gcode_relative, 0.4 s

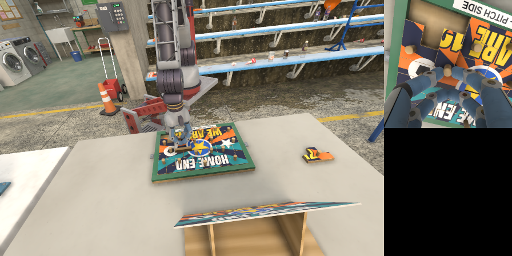R 501 -366 869, 1 0 -100, 53 85 0, 8, tips 18 -12 147, 18 12 146, -18 6 144, -18 -6 144. Base. Camera 872 -768 1335, -48 63 -61, 83 55 -8

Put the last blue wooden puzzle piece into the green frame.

G91 G1 X1.7 Y-0.9 Z-9.6 A-1.9 B-0.4 C0.0 S0.0
M100 (index) 0.0 1.0 1.0
M100 (middle) 0.0 1.0 0.4
M100 (ring) 0.0 -1.3 0.3
